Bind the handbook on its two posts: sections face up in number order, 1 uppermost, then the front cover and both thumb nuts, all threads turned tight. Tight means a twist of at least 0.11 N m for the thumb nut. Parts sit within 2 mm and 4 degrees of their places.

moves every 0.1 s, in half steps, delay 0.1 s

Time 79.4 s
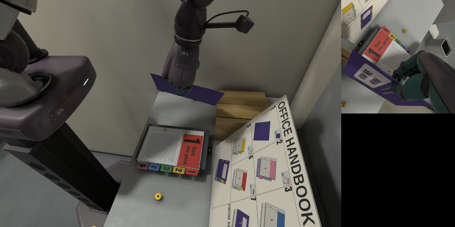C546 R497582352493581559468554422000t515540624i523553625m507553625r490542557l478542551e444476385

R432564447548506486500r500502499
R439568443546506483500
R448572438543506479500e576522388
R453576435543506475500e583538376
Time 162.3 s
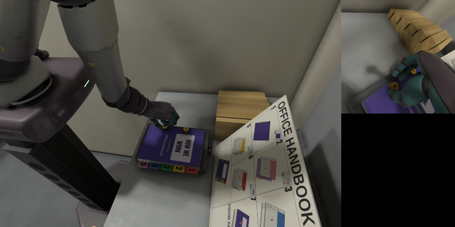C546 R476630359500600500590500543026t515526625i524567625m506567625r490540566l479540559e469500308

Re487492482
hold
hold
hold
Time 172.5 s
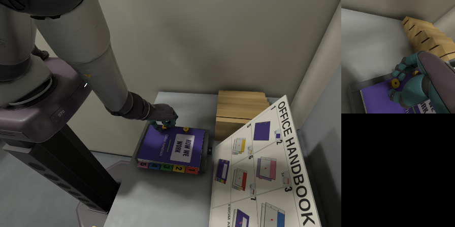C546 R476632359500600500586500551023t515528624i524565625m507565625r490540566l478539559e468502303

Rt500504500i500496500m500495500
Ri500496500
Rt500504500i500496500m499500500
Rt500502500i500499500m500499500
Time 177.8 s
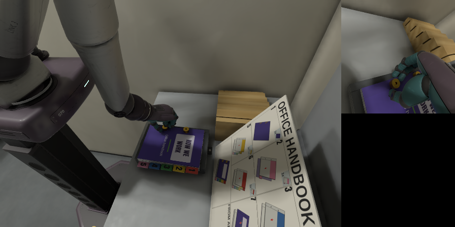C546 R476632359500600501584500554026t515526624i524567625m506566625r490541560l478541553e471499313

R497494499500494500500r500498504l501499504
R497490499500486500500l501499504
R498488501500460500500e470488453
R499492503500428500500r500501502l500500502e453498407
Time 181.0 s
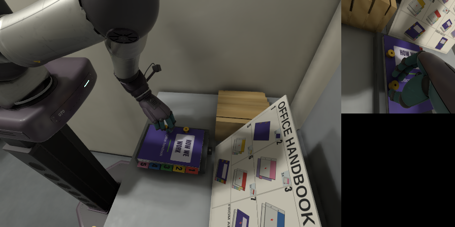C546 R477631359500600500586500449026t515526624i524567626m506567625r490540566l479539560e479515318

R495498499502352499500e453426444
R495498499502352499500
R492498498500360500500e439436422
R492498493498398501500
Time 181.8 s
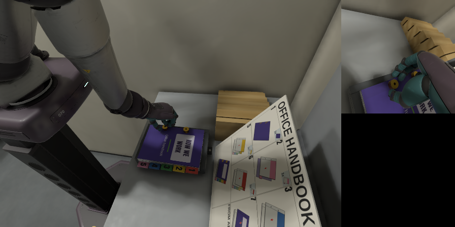C546 R476630359500600500586500551026t515526624i524567626m506567625r490540566l479539560e467500305

hold
R499506498
R497510499t500505500i500494500m500495500
R497510499
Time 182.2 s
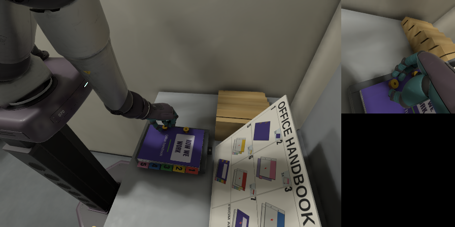C546 R476631359500600500586500551024t515527624i524566626m506566625r490540566l479539560e468501305

Rt500505500i500494500m500495500
Rt500504500i500494500m500495500
Rt500499500i500498499m500495500
Rt500501500i500497499m500499500
Rt501507498i499495498m500498498r500500499l500500499
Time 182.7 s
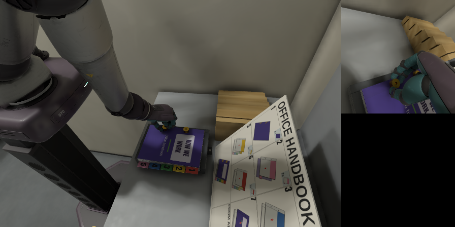C546 R476632359500600500586500551015t515530625i524560626m506560626r490540566l479539560e468502305

Rt501513496i498493498m500496497r500500497l500500497
R497500499500508500500t501513496i498493498m500495497l501500497
R498498501502544499500i498492498r500500497
R501498502502586499500m500494498r500500497l501501498
R500500500500618500500l501500498
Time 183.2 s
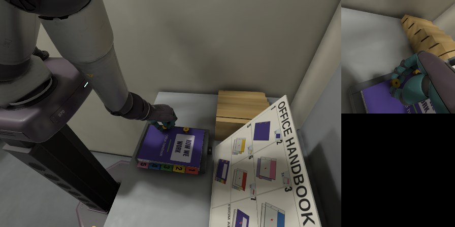C546 R476632359500600500589500546013t515532624i524560626m506560625r490540563l479539557e469503305

R499500498498632501500t502515496r500500497l500500498e551568560
R496500498497638499500t503516495l500500498
R496498498497640499500t503515496r500500497l500500498
R496498498496642500500l500501498e532578535
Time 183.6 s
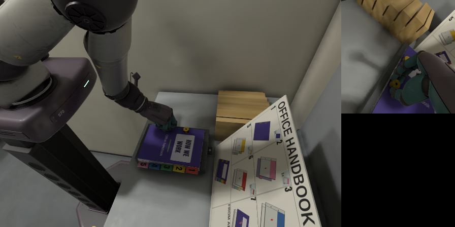C546 R476632359500600501595500470013t514531624i523558626m506559625r490540559l479540554e478515316

R497498499498642501500
R496500500498642501500r499501499l500501499
R496500500498640501500e509566492
R496500500498640501500t503516495r500501499l500501499
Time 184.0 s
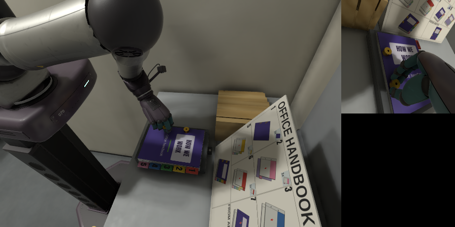C546 R476632359501600500546500411013t514531624i523558626m506559625r490541557l479541552e481526318

R496498500501642502500e494564466
R497498499501642502500
R497500499501642502500t502515495r499502499
R498500501501640502500e478544439
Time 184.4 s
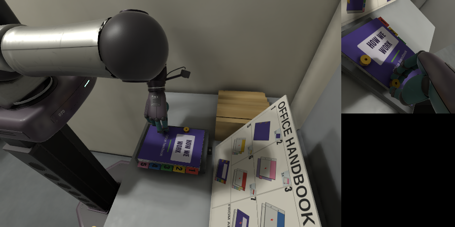C546 R476632359501600500480500402012t515532624i524559626m506559625r490541557l478542551e481533313

R498500501500640500500
R499500498500642500500e460542419
R499500498500642500500
R499500498502642499500
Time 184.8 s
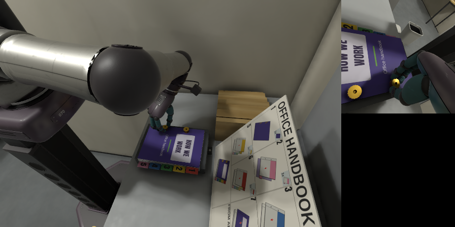C546 R476632359500600499412500453012t515532624i524559626m506559625r490543556l478542551e475541300

R499500498502640499500
R499498498502640499500e417522393
R499498498502640499500
R499500498502640499500
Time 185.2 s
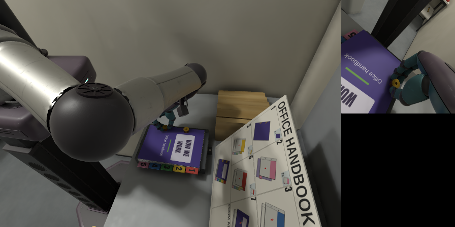C546 R476632359500600499404500529012t515532624i524559626m506559625r490543556l478542551e463544283

R499500498502640499500
R499500498502640499500
R499500498502638499500e400470428
R497498499502626499500
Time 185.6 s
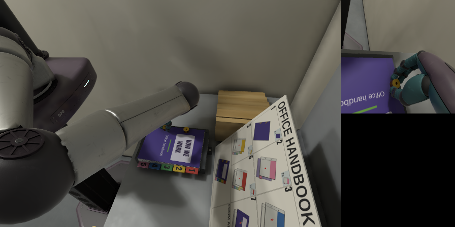C546 R476632359499600499453500588012t515532624i524559626m506560625r490543556l478542551e447542269

R499500498501612497500
R497500499501598497500
R497500499501576497500
R492504502502554499500e579348588
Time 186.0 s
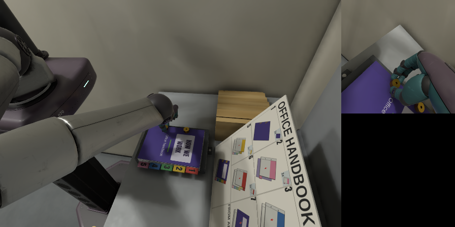C546 R476632359499600499513501599012t515533624i524559626m506560625r490543556l478542551e443528268

R494502501502538499500e614326651
R496498500501530497500
R499498498499530498500t505514496i499495498m500493497
R501498497499530498500
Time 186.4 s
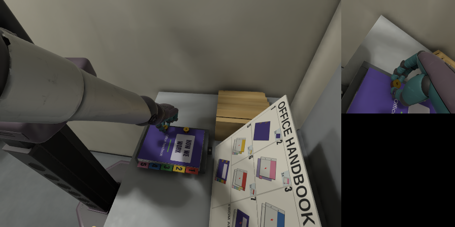C546 R476632359499600501536499593012t512532624i523557625m506561625r490543556l478542551e459504290

R501498497498530497500
R499498498498530497500
R499498498498528497500t503512497i499494498m499494498
R499498498497522499500t501505499i500497499m500498499
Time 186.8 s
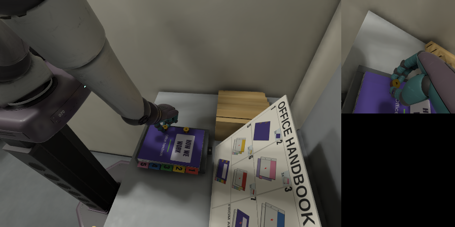C546 R476632359500600501552499585012t515532624i524559626m506560625r490543556l478542551e465498302

Rt499499500i500501500m500501500
Rt499497500i500503500m501503500
Rt499495500i499504500m500505500
Rt500494500i500508500m500506500r500499504l500498502
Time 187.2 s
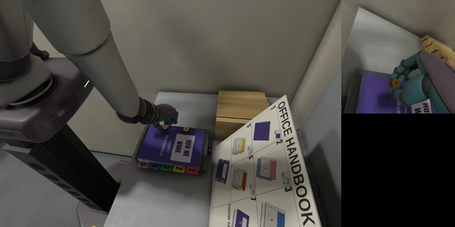C546 R476632359500600500558500581017t514530624i524561626m506562625r490543556l478542551e466497305

Rt500497500i500506500l501497503
Rr501497504l501498505
Rt501501500r500499505
R498494501500494500500r500499505
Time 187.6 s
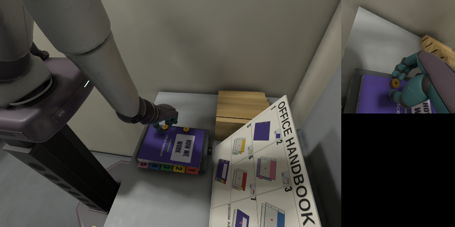C546 R476632359500600500558500581027t514526624i524568626m506567625r490541560l479539554e466497305

R498490501500484500500i500499500r500500504l500500502e483500466
R498488501502470499500e464516426
R496492500503456501500l500500502e442550376
R495498499500448500500r500500501e406610319
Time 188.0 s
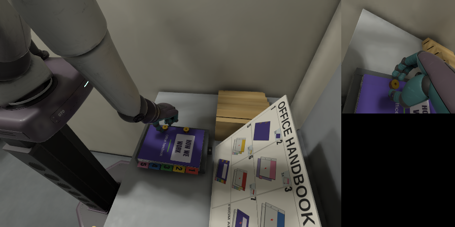C546 R476631359499600500552500585026t515526624i524567626m506567625r490540565l478539558e464497301

R501500495499444498500l500500502e380662302
R510498489497444495500
R508494493501424497500
R502494499502398499500
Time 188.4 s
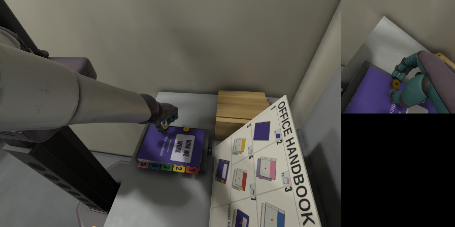C546 R476631358500600499521501598026t515526624i524567626m506567625r490540566l478539560e445524270

R499496503503376501500e517618497
R499496503501362502500
R496496505502354503500
R496498505501350502500
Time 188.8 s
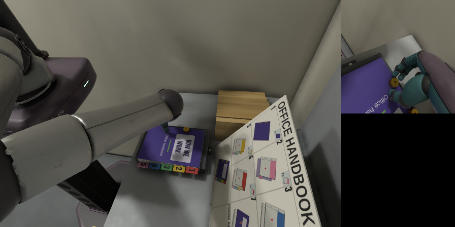C546 R477631358501600499465501594026t515526624i524567626m506567625r490540566l478539560e446538269

R495498503499350503500
R497500502498350501500e607500612
R498498501498350501500
R499498503498350501500
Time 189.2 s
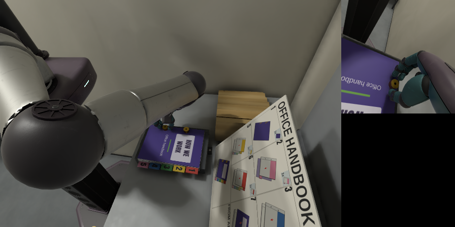C546 R476631359500600501404500528026t515526624i524567626m506567625r490540566l478539560e466541287

R498498501496350500500
R498500501497350499500e561476605
R498500501497350499500
R498498501497350499500
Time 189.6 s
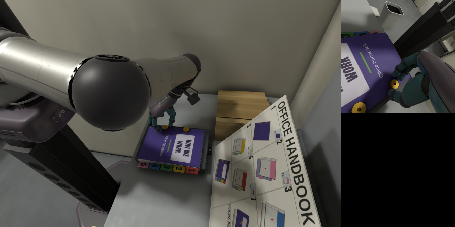C546 R476631359500600501415500448026t515526624i524567626m506567625r490540566l478539560e477537303

R498498501496352498500
R497498499498352497500e521454569
R497498499499352498500
R497498499499350498500
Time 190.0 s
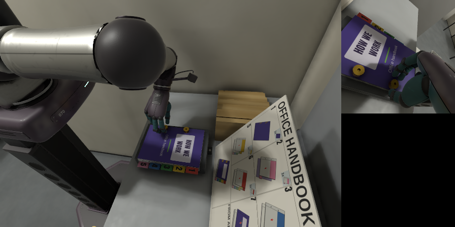C546 R476631359500600500480500402026t515526624i524567626m506567625r490540566l478539560e481530314

R497498499499350498500e500440528
R496498500499352498500
R496498500499352498500e486434499
R496496500500352500500
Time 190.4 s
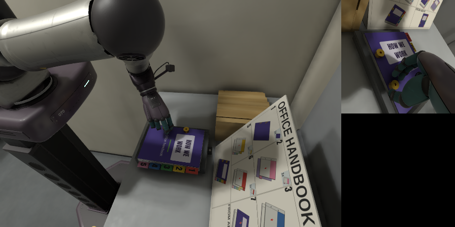C546 R477631359500600500559500420026t515526624i524567626m506567625r490540566l478539560e480520318

R495496499500352500500e465426467
R495496499500352500500
R495498499500352500500
R492498498500352500500e437430428
